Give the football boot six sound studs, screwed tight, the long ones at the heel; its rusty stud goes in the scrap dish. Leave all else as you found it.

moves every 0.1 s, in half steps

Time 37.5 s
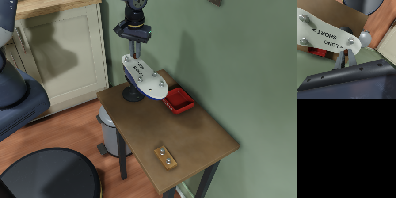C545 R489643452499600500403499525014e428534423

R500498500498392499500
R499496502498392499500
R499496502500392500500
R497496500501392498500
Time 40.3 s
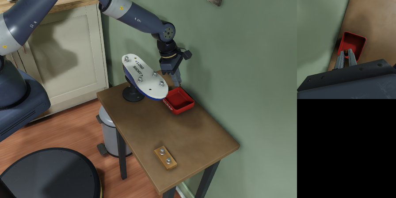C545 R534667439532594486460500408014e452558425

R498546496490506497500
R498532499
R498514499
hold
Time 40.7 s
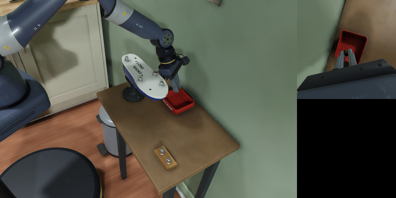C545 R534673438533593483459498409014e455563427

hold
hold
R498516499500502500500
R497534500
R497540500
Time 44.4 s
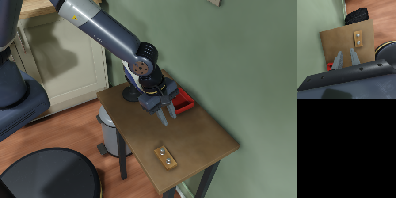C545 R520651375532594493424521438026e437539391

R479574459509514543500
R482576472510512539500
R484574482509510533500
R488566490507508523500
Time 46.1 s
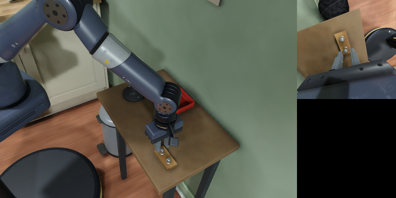C545 R516677369500600499415499447026e455561383

R502514507501498498500
R502520504
R499522502
R499520502
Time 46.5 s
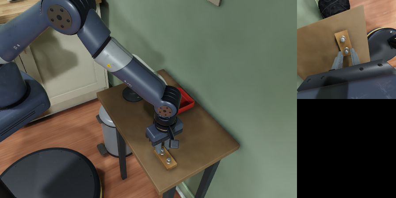C545 R517681370500600500416500447026e457564383

R499514502
R497510500
hold
hold
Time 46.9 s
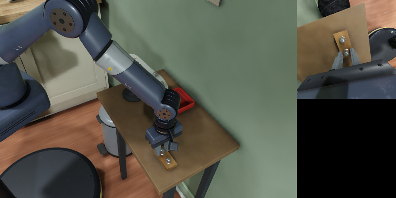C545 R517683370500600500416500447026e458565383

R500500500500500500474
hold
hold
hold
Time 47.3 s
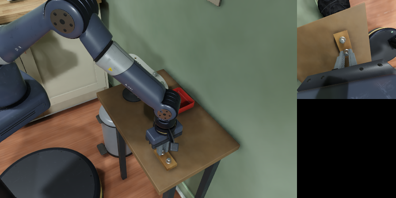C545 R517684370500600500416500447014e458566383

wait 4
R497498503
hold
hold
hold
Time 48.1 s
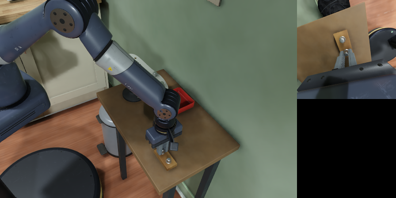C545 R517684370500600500415500447014e458566383

R499476502
R499452502500498500500
R500424500498494493500
R503408500495492483500
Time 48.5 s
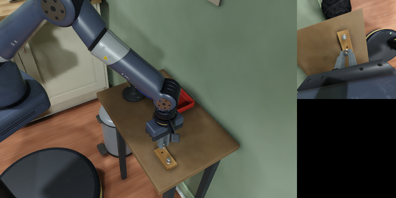C545 R517672370504600499417503444014e454559384

R503398505493490471500
R504400511491488464500
R502402520489486460500
R497406532487484459500
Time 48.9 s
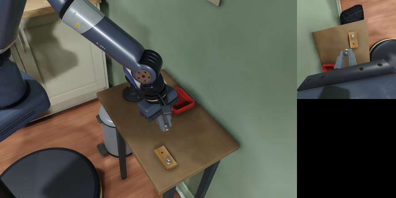C545 R518651373532595494426521436014e440541388

R492408548488484461500
R487414564491482467500
R480430582495480478500
R472442598499478489500
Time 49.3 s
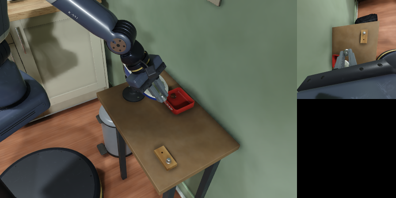C545 R514633389552585495442531425014e422528397

R468462606501476498500
R466476611502476504500
R463488612501478511500
R461496610501478521500
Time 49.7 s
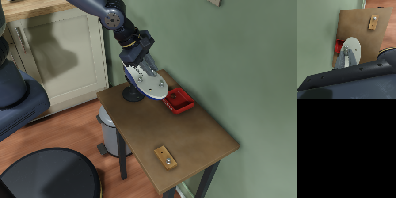C545 R506629412548588504454529416014e413524404

R461502602499480533500
R460504599497482542500
R461504592496484543500
R459504591495484545500
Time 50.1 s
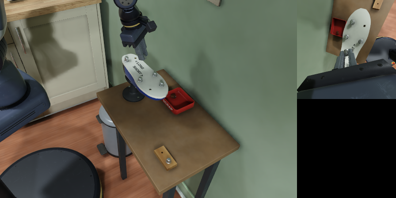C545 R497629433520598505460513409014e416525411

R462506585494486539500
R465508580493490531500
R473512568495492519500
R480518553497494510500
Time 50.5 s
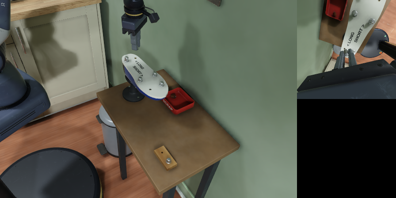C545 R490631450501600500465501406014e422530419

R488522527
R496522507
R498514499502500501500
hold
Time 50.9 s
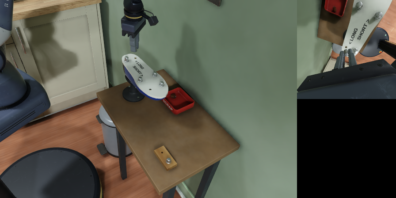C545 R489635452499600500466500406014e424531422

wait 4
R501498498
hold
R500500497
hold
hold
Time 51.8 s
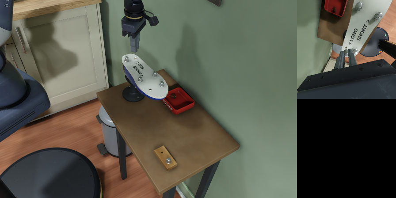C545 R489635452499600500466500406014e424532422

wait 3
R499512502498500499500
R499524502
R500526500
R500520500
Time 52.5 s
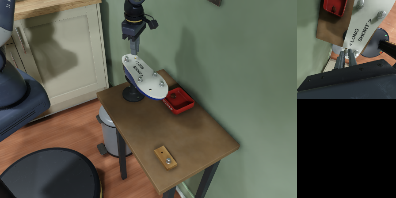C545 R489639452500600500466500406014e426533423

R500516500
R498512499
R498508499
R498506499
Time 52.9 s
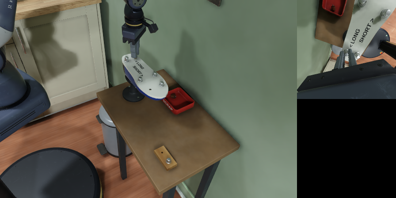C545 R489642452500600500466500406014e427534423

R500504500
R498502499
hold
R498500499
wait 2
